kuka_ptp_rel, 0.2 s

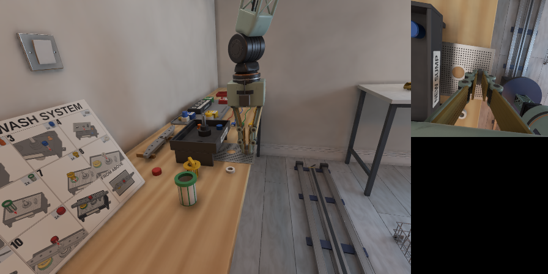R joints 38 33 125 -2 23 53, 506 -378 830, -2 0 -100, -100 0 2, 11. Torso joints 35. Base. Camera 426 307 1162, 31 -87 -39, -95 -30 -7

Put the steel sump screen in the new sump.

PTP_REL {A1 -1.14, A2 0.72, A3 -1.92, A4 0.00, A5 1.21, A6 1.14}
GRIP(0.0)
